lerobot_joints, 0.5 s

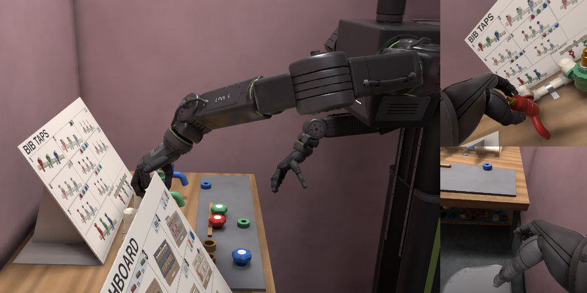R joints -54 3 10 136 24 -55 31, 207 -197 -24, -3 54 -84, 84 -45 -31, 81, tips 13 -10 103, 18 89 104, 3 90 105, -11 90 102, -24 88 86. L joints 93 38 -113 92 54 -54 76, 611 171 141, -2 -1 -100, -100 -7 2, 33, tips 12 -16 105, 20 -62 105, 5 -62 106, -8 -34 54, -18 -33 48. Torso joints 760. Camera 573 1100 570, -11 -94 -33, -99 10 3
{"right_j1.pos": -53.9, "right_j2.pos": 2.5, "right_j3.pos": 9.8, "right_j4.pos": 135.7, "right_j5.pos": 24.0, "right_j6.pos": -54.7, "right_j7.pos": 30.6, "right_grip.pos": 100, "right_thumb_x.pos": 12.6, "right_thumb_y.pos": -10.4, "right_thumb_z.pos": 103.3, "right_index_x.pos": 17.7, "right_index_y.pos": 89.0, "right_index_z.pos": 104.3, "right_middle_x.pos": 3.3, "right_middle_y.pos": 89.6, "right_middle_z.pos": 105.3, "right_ring_x.pos": -10.5, "right_ring_y.pos": 89.9, "right_ring_z.pos": 102.2, "right_little_x.pos": -23.7, "right_little_y.pos": 87.8, "right_little_z.pos": 85.8, "left_j1.pos": 93.4, "left_j2.pos": 37.8, "left_j3.pos": -113.1, "left_j4.pos": 92.0, "left_j5.pos": 54.5, "left_j6.pos": -53.8, "left_j7.pos": 75.9, "left_grip.pos": 42, "left_thumb_x.pos": 12.3, "left_thumb_y.pos": -16.1, "left_thumb_z.pos": 104.7, "left_index_x.pos": 19.7, "left_index_y.pos": -62.4, "left_index_z.pos": 105.4, "left_middle_x.pos": 5.4, "left_middle_y.pos": -62.1, "left_middle_z.pos": 105.8, "left_ring_x.pos": -8.2, "left_ring_y.pos": -33.8, "left_ring_z.pos": 54.5, "left_little_x.pos": -18.3, "left_little_y.pos": -33.1, "left_little_z.pos": 47.9, "t1.pos": 759.6}

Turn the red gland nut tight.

{"right_j1.pos": -54.1, "right_j2.pos": 2.6, "right_j3.pos": 9.8, "right_j4.pos": 136.1, "right_j5.pos": 24.0, "right_j6.pos": -54.9, "right_j7.pos": 30.6, "right_grip.pos": 100, "right_thumb_x.pos": 12.5, "right_thumb_y.pos": -10.3, "right_thumb_z.pos": 103.3, "right_index_x.pos": 17.8, "right_index_y.pos": 89.0, "right_index_z.pos": 104.3, "right_middle_x.pos": 3.3, "right_middle_y.pos": 89.6, "right_middle_z.pos": 105.3, "right_ring_x.pos": -10.6, "right_ring_y.pos": 89.9, "right_ring_z.pos": 102.2, "right_little_x.pos": -23.7, "right_little_y.pos": 87.8, "right_little_z.pos": 85.8, "left_j1.pos": 95.8, "left_j2.pos": 26.0, "left_j3.pos": -117.1, "left_j4.pos": 85.4, "left_j5.pos": 59.7, "left_j6.pos": -76.0, "left_j7.pos": 111.3, "left_grip.pos": 14, "left_thumb_x.pos": 13.0, "left_thumb_y.pos": -18.5, "left_thumb_z.pos": 104.8, "left_index_x.pos": 19.8, "left_index_y.pos": -52.0, "left_index_z.pos": 105.5, "left_middle_x.pos": 5.4, "left_middle_y.pos": -55.8, "left_middle_z.pos": 104.9, "left_ring_x.pos": -8.3, "left_ring_y.pos": -33.7, "left_ring_z.pos": 55.5, "left_little_x.pos": -17.4, "left_little_y.pos": -32.3, "left_little_z.pos": 50.0, "t1.pos": 757.7}
